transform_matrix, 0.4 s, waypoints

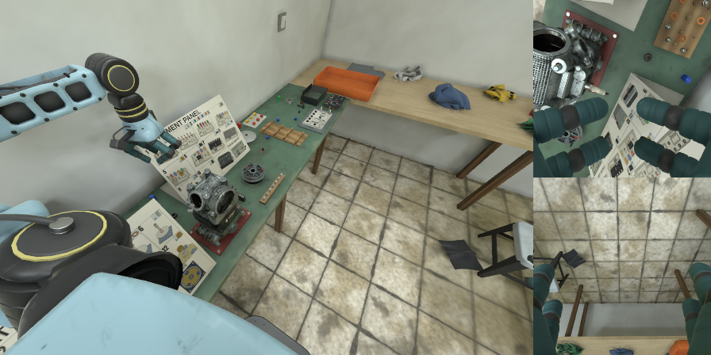R 419 -340 1137, 34 0 -94, 0 100 0, 112, tips 19 -66 131, 19 66 131, -19 66 131, -19 -66 131. L 301 495 1090, -2 -3 -100, -39 92 -2, 19, tips 19 18 109, 19 -18 108, -19 -18 108, -19 18 108. Base. Head 31 49. Camera 118 41 1466, 56 34 -75, 52 -85 0
right matrix: -0.941 0.001 0.338 0.419 0.002 1.000 0.003 -0.340 -0.338 0.003 -0.941 1.137; gripper: 0.112; thumb: 0.019 -0.066 0.131; index: 0.019 0.066 0.131; middle: -0.019 0.066 0.131; ring: -0.019 -0.066 0.131
left matrix: -0.922 -0.386 -0.018 0.301 -0.386 0.922 -0.029 0.495 0.028 -0.020 -0.999 1.090; gripper: 0.019; thumb: 0.019 0.018 0.109; index: 0.019 -0.018 0.108; middle: -0.019 -0.018 0.108; ring: -0.019 0.018 0.108
base: 0.000 0.000 0.000
head: 0.548 0.850

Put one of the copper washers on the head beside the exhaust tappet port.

right matrix: -0.941 0.001 0.338 0.419 0.001 1.000 0.002 -0.340 -0.338 0.002 -0.941 1.137
left matrix: -0.522 -0.852 -0.028 0.289 -0.852 0.523 -0.015 0.526 0.027 0.016 -0.999 1.091; gripper: 0.021; thumb: 0.019 0.019 0.110; index: 0.019 -0.019 0.109; middle: -0.019 -0.019 0.109; ring: -0.019 0.019 0.109
